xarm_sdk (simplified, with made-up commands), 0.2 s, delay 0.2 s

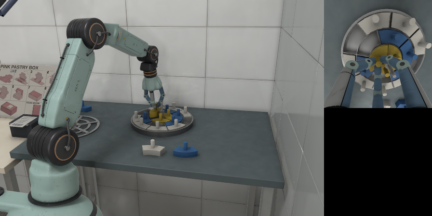R 500 -195 84, 12 -7 -99, -40 -92 2, 9, tips 0 -14 146, 14 5 147, -8 4 144. Base. Camera -777 -526 600, 90 21 -37, 22 -98 -2
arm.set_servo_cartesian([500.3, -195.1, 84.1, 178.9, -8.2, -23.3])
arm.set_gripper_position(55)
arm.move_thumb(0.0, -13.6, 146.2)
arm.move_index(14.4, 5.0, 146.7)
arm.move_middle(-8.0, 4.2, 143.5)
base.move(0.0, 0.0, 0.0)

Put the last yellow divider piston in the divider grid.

arm.set_servo_cartesian([497.8, -198.9, 78.8, 179.3, -9.4, -24.6])
arm.set_gripper_position(0)
arm.move_thumb(-1.0, -2.5, 140.8)
arm.move_index(-3.1, -3.6, 137.2)
arm.move_middle(5.4, -2.7, 135.4)
base.move(-0.1, -0.1, 0.0)
